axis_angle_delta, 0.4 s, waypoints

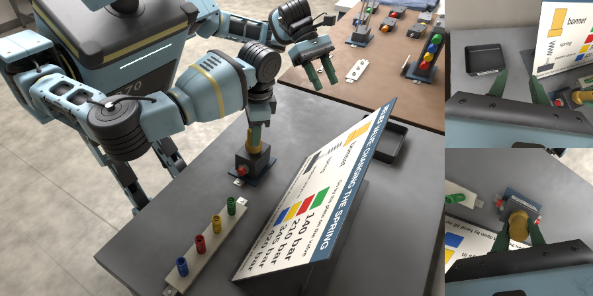R 488 58 119, -1 -1 -100, -74 68 1, 35. L 551 287 189, 72 -24 -65, -32 -95 0, 44. Base. Camera 837 -422 646, -50 52 -69, 74 67 -4

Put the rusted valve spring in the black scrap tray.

right position: 0.0 0.0 0.5; rotation: 0.03 -0.01 1.00 15.6; gripper: 0.0
left position: 0.0 0.0 0.0
base: 0.0 0.0 0.0
